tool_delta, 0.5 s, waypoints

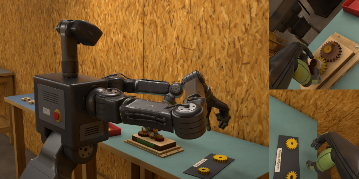R 316 413 1319, 4 100 2, 93 -4 38, 42, tips 16 19 124, 24 75 125, 7 75 125, -10 40 66, -21 39 60. L 96 524 1580, 0 100 -1, 90 0 43, 18, tips 17 -24 107, 17 -69 108, 7 -45 63, -10 -42 56, -22 -41 51. Base. Camera 1453, 0 20 98, 100 0 0

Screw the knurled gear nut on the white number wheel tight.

R500500501500500500501t500501500i500500500m500501500l500500499 L502502499500500461499t500499499i500500500m500501511r500502507l502503507 B500500500
